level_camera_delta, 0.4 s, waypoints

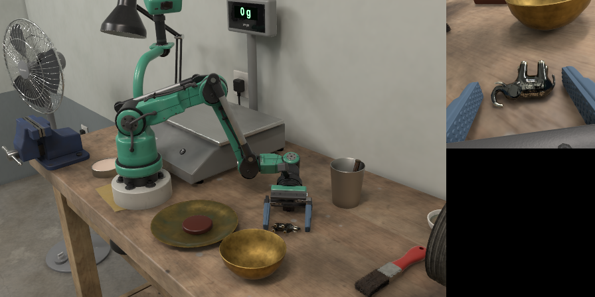R 105 558 870, -17 36 -92, -98 0 18, 76. Camera 571, -2 40 92, 100 5 0

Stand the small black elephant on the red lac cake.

R500498500500500500471
